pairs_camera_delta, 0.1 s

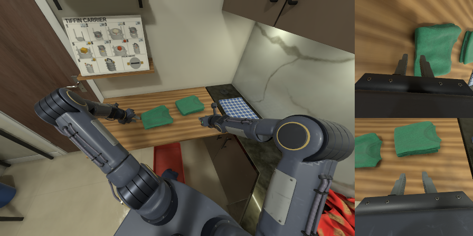R 170 -1 776, -24 -13 96, 95 -23 20, 37. L -299 10 865, 38 22 90, 79 -58 -19, 28. Base. Head 29 49. Camera 719, 0 -66 -75

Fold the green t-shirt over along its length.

R: position x=+0 y=+0 z=+0 | L: position x=-3 y=-11 z=-15 rotation rx=-2.1 ry=-3.7 rz=+3.3 grip=+3 | base forward=+0 left=+0 turn_left=+0.0 | head pan=+0.1 tilt=+0.0
